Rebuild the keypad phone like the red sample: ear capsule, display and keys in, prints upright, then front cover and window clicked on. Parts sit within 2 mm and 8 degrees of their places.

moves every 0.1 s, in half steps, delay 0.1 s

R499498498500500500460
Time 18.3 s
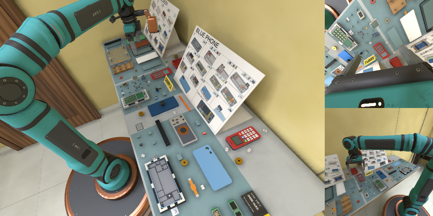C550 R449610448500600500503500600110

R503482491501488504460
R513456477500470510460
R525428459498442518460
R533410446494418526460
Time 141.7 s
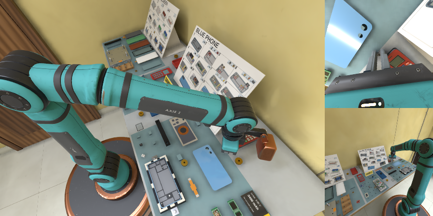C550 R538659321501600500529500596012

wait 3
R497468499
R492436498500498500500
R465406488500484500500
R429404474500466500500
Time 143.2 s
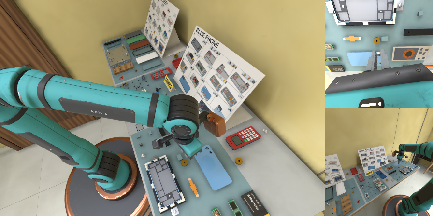C550 R496641314501600500438501578012

R400498588499384503500
R409500594499384503500
R415498599501384502500
R419498601501384502500
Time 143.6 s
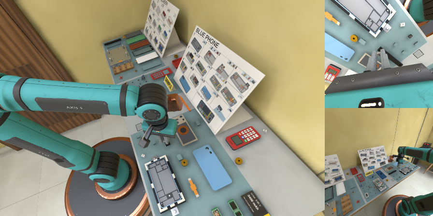C550 R478641328501600499402501518012

R424498605503384501500
R428500607501388502500
R431498605501392502500
R435498603501398502500
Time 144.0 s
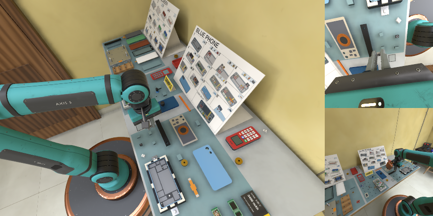C550 R464642345501600499414500450012

R436498602502404503500
R438498601502408503500
R438498601502412503500
R438498601501416502500
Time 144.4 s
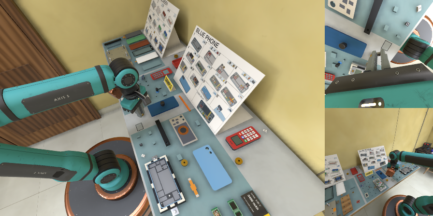C550 R451641365500600499464499407012

R436500602501422502500
R436504604501426502500
R434516608502430503500
R434530608502434503500
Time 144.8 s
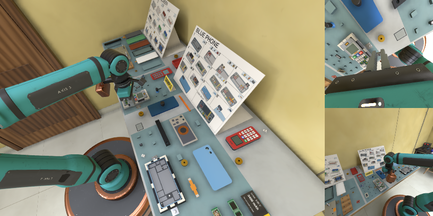C550 R441642380501600499506499400012

R445546586502454503500
R463558556501476502500
R482548527
R492530513
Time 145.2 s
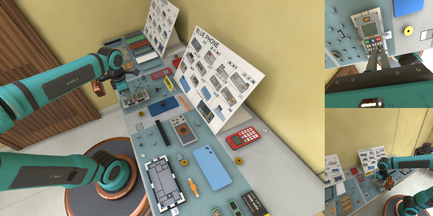C550 R432649395500600499536499407012

hold
hold
hold
R498500501500500500505
